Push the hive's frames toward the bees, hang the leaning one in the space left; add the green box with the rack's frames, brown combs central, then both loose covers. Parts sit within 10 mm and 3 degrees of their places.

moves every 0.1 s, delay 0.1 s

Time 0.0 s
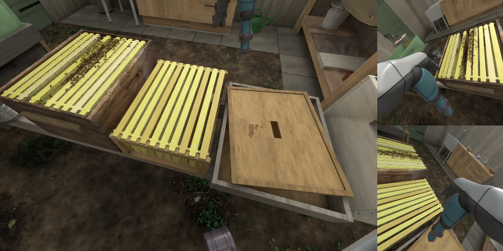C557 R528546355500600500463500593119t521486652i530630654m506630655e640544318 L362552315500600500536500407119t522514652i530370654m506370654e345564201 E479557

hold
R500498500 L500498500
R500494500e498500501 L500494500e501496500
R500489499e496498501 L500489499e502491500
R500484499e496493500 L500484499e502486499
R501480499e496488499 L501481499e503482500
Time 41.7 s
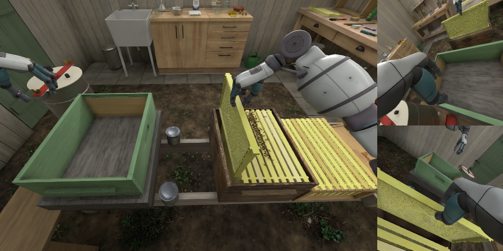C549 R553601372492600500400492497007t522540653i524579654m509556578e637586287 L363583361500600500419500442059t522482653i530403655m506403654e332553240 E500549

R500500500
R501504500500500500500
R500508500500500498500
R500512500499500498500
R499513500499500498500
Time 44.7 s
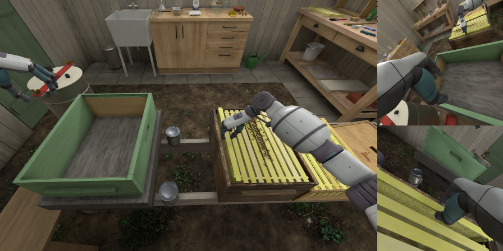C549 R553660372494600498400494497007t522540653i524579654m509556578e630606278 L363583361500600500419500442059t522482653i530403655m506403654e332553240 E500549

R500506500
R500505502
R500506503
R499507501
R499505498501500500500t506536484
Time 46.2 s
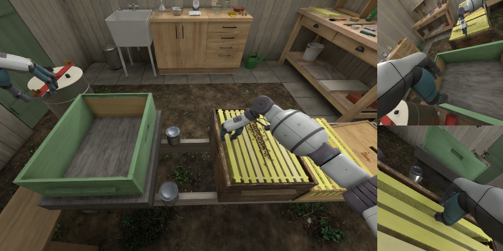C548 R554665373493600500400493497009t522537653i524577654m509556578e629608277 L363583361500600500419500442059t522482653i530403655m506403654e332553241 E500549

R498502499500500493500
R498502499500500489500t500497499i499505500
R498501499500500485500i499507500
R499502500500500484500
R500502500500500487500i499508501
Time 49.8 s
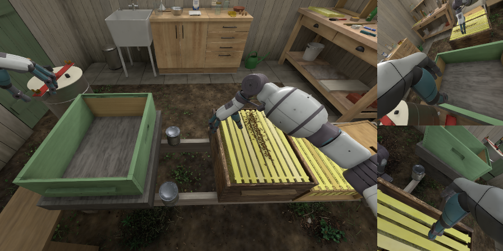C549 R548642372519598501402519497116t522489653i529625655m505625655e629597288 L363583361500600500419500442059t522482653i530403655m506403654e332553241 E500549

Rm500504500
R496496500t500504501i501500500m500496500 L499501500500501500500
R489488500t500508502i500496500m500490500 L498503500500503500500
R480477500t500511501i500493499m500488500 L497506500500505500500
R471469499t500511500i500495498m500489500 L496508500500506500500
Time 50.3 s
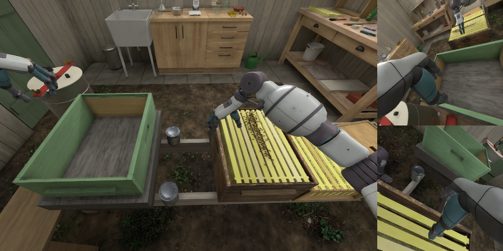C549 R545639372519598501402519497108t521492653i530619657m506621655e628597289 L363583361500600500417500444059t522482653i530403655m506403654e332553241 E500549

R465463499t500510500i500497498m500490500 L495510500500507500500
R463461499t500509500i500496499m500490500 L495511499500509500500
R461461499t500510500i500493500m500489500 L494512499500510500500
R459464499t500510500i500490500m500489500 L494513500500510500500
R455467498500500501500t500510500i500490500m500495500 L494514500500511501500
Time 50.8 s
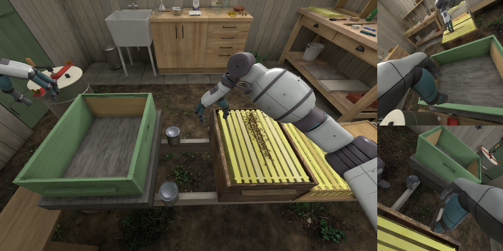C549 R527620372519598501402519497078t522509654i530610655m506604655e619593299 L360589361501600501410501457059t522482653i530403655m506403654e333556244 E500549

R452472497500500502500t500508500i500490500m500495500e473493523 L494514499499511501500
R450477496500500503500t500501500i500498500m500498500 L493513499499511501500
R449482495500500504500t501512499i500491500m500492499 L494513499500511500500
R447488495500500504500t500499500i500498500m500499500 L493513499500511500500
R446493494500500504500t500502500i500497500m500499500 L494515499500511500500
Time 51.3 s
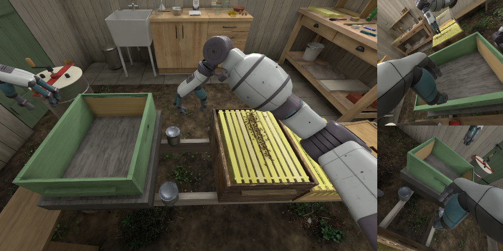C549 R502607370515599501401515497055t522521653i529597655m506595654e604590311 L357595360500600501403500475059t522482653i530403655m506403654e335561249 E500549

R445497494500500505500t499497500m500502500 L493518500499511501500
R446500494500500505500m500501500 L491523500499510501500
R446501494500500505500 L491526500500509501500
R446501494500500505500 L490528499500507501500
R446503493500500505500 L491527499500505500500e503505503
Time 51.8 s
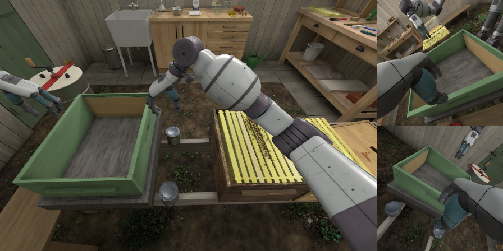C549 R473606366508600500400507497058t521519653i529597655m506597654e585593317 L353606360500600500400500493059t522482653i530403655m506403654e338565254 E500549

R447508493501500505500 L492525499500503500500
R452517494501500505500 L493521499
R461527495 L494520499
R474529497500500503500e485513495 L495515500
R486526499 L497511500
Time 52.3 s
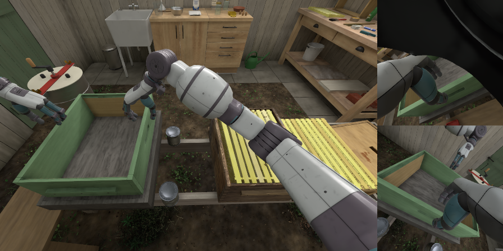C549 R449614363501600500400501497058t521519653i529597655m506597654e568598318 L349619360500600500400500497059t522482653i530403655m506403654e340569255 E500549

R495519500 L499507500
R499509500
R500502500
hold
hold
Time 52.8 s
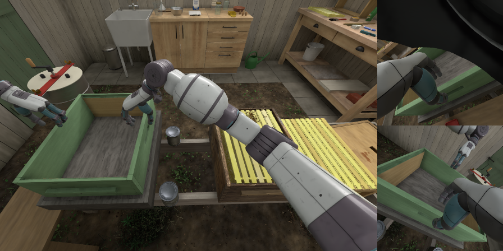C549 R446621363500600500400500497058t521519653i529597655m506597654e566601317 L348621360500600500400500497059t522482653i530403655m506403654e340570255 E500549

R500511500t500504500i500496500m500497500 L500511500t500496500i500504500m500503500
R500522500t500505500i500495500m500495500 L500522500t500495500i500505500m500505500
R500531500t500505500i500495500 L500531500t500495500i500505500m500505500
R500531500t500504500i500495500m500495500 L500531500t500496500i500506500m500505500
R500531500t500504500i500495500m500495500 L500531500t500496500i500505500m500505500
R500529500t500504500i500495500m500495500 L500529500i500506500m500505500
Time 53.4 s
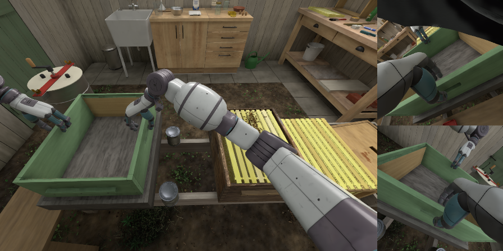C549 R446631363500600500400500497047t521524653i529591655m506592654e566606313 L349632360500600500400500497047t522476653i530409655m506409654e341573255 E500549

R500523500t500504500i500495500m500495500 L500524500t500497500i500506500m500505500
R500518500t500504500i500495500m500495500 L500518500t500496500i500506500m500505500
R500511500t500505500i500495500m500495500 L500509500i500506500m500505500e500500501
Rt500505500i500495500m500495500 L500504499t499496500i500506500m500505500
Rt500505500i501495500m500495500 Lt499496500i500506500m500505500
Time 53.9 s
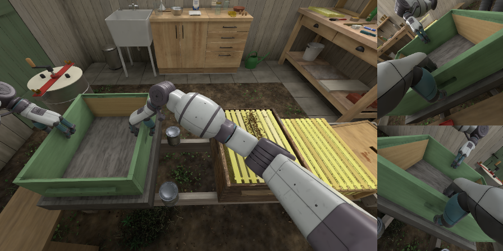C549 R446642363500600500400500497033t522530653i529583655m506583654e566610310 L349643360500600500400500497033t522471653i530418655m506417654e343577256 E500549

Rt500505500i501494500m500495500 L500499500t500496500i500506500m500505500
R500499500t500505500i500494500m500495500 Lt500495500i500501500m500505500
Rt500505500i500494500m500495500 Lt500495500m500505500
Rt500505500i500500499m499500500 Lt500495500m500500499
Rt500505500m500501500 Lt500495500m500499499
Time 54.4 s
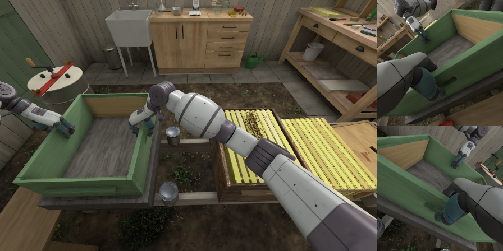C549 R446642363500600500400500497018t522538654i530576655m506577655e566610310 L349643360500600500400500497022t521465653i530422655m506423655e343577256 E500549

Rt500505500 Lt500495500
Rt499505500 Lt500495500
Rt499505500i500501501 Lt500496500
Rt500505500 Lt500496500
Rt500505500 Lt500496500
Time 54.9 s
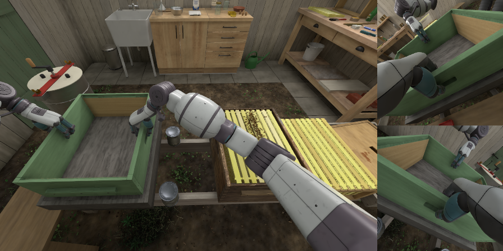C549 R446642363500600500400500497012t521545654i530578655m506578655e566610310 L348643360500600500400500497016t522457653i530422655m506421654e343577256 E500549

Rt501508497i499494498m500496498 Lt500496500
R500499500t502521491i499485494m500491496 L500499500t500496500
R500498500t504533484i499477491m501486494 L500498500t500494498i500507498m500502499
R500496500t504534483i500476490m501486494 L500497500t502481492i500516494m500507497
R500493500t504532485i500477491 L500494500t504469485i500524490m500512495
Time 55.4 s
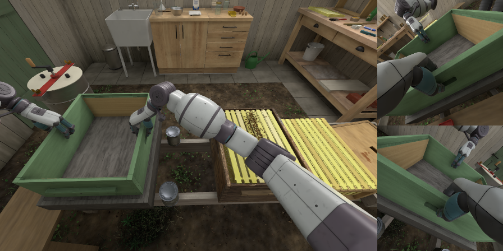C549 R447642363499600500400499497005t522551652i529576654m506576654e567610310 L348642360500600500400500497011t522453653i530422655m506421654e343577256 E500549

R499489499 L500490499t504467484i499526490m500512495
R499485499 L500485499
R500481498 L501481498
R503477498 L504477498
R505469499 L506469499
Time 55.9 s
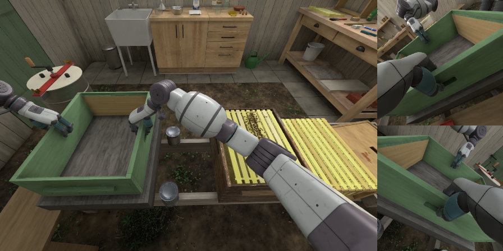C549 R447639363498600500400498498005t522551652i531575654m506576654e568610310 L349640359501600500400501497007t521451652i528425654m505424653e343576255 E500549

R510465499 L511464500500500502500
R517463499 L519462500
R531469499 L532469499
R544475501e533489501 L545475501e497495497
R554486501e541492496 L555485501
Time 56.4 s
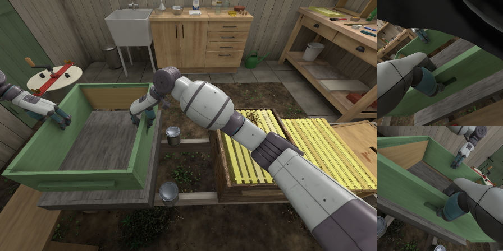C549 R454625363498600500400498498005t522551652i531575654m506576654e573605312 L356626360501600500400501497007t521451652i528425654m505424653e341572254 E500549

R557492502e543495491 L558491502
R558495502e542496488 L559494502
R557495502e541495487 L558495502
R557495502e540493486 L558495501
R557495501e539492485 L559494501
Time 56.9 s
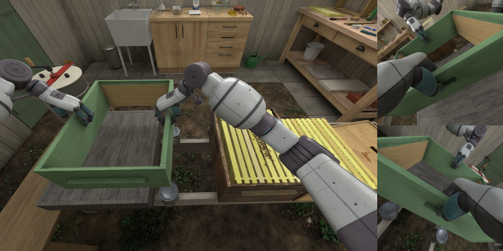C549 R482622365498600501400498498005t522551652i531575654m506576654e595604306 L383623361501600500400501497007t521451652i528425654m505424653e342575255 E500549

R558495501e538491484 L559494502
R558496502e537491484 L559495502
R558496502e535490483 L559495502
R557496502e534489483 L558495502
R557494502e532488483 L558494502
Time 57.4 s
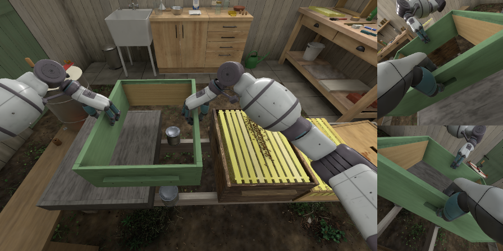C549 R511623367498600501400498498005t522551652i531575654m506576654e615601296 L413623363501600500400501497007t521452652i528425654m505424653e348581263 E500549

R557495501e531488482 L559495502
R558495501e530487482 L559495502
R558495502e528486482 L559495502
R557495502e526486483 L559495502
R557495502e524486483 L558494502
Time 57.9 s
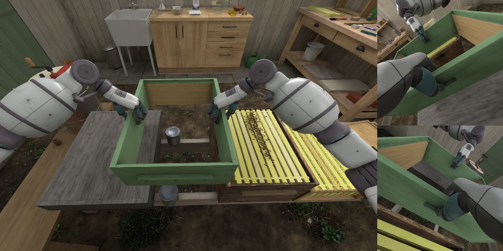C549 R540622369498600501400498497005t522551652i531575654m506576654e631596286 L442623365501600500400501497007t521452652i528425654m505424653e358588275 E500549

R557496502e523486484 L558495502
R557495502e521485485 L559495502
R557495501t502532485e519485485 L559495502
R557495502e517485486 L559495502
R557495502e516485488 L559494502
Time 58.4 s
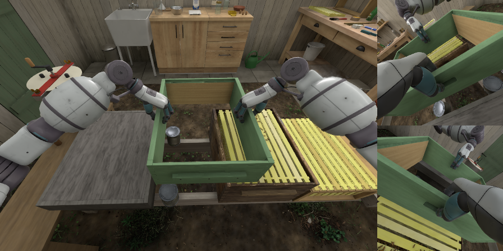C549 R569623370498600501400498497005t522551652i531575654m506576654e642590276 L471623367501600500400501497007t521452652i528425654m505424653e372594288 E500549

R557495502e515486490 L559495501
R557495502e513486491 L558495502
R557494501e511486493 L558495502
R557493502e509486494 L559494502
R557494501e508487497 L559494502t503467485
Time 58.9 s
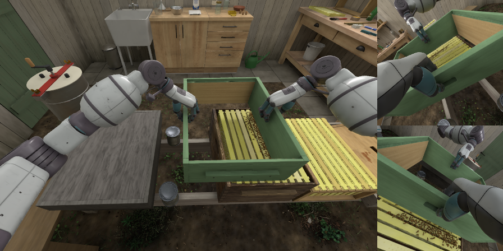C549 R598623372497600500400497497004t522551652i531575654m506576654e649584270 L500623368501600499400501497007t521452652i528425654m505424653e391598301 E500549

R557495502e506488499 L558495502
R556497501e505488501 L558497502
R552499501e503490502 L553499502
R546502501e501492504 L548503501
R538504500e500495505 L539506500
